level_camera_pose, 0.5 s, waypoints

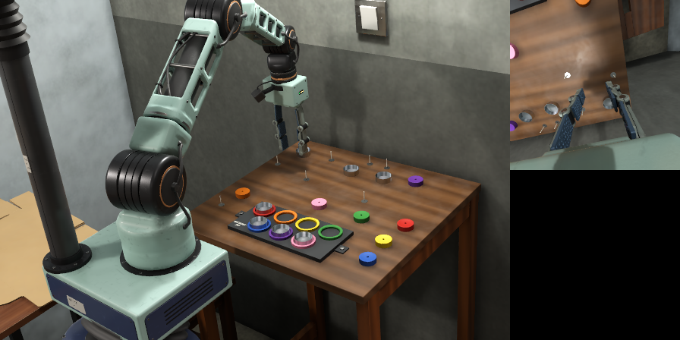R 7 812 1694, 3 100 4, -76 0 64, 50. Base. Camera 882, -5 46 89, 99 11 0
R502703673503600504424500564050 B500500500

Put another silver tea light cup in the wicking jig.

R508705691505600506424500565050
